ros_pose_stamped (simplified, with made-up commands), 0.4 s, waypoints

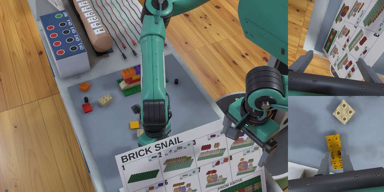R 697 50 40, -1 0 -100, -97 -25 1, 25. L 603 298 296, 0 0 -100, 0 -100 0, 110. Base. Camera 1057 545 1020, -36 -55 -75, -81 58 -3
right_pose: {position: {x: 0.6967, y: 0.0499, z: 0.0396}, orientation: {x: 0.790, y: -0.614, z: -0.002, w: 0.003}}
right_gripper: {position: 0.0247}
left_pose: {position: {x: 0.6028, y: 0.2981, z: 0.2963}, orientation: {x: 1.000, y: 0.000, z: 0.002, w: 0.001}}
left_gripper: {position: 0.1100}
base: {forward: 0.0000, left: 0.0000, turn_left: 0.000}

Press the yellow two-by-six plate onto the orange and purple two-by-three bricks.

right_pose: {position: {x: 0.6806, y: 0.0093, z: 0.0930}, orientation: {x: 0.838, y: -0.546, z: -0.003, w: 0.003}}
right_gripper: {position: 0.0000}
left_pose: {position: {x: 0.6024, y: 0.2980, z: 0.2967}, orientation: {x: 1.000, y: 0.000, z: 0.003, w: 0.001}}
base: {forward: 0.0000, left: 0.0002, turn_left: 0.000}
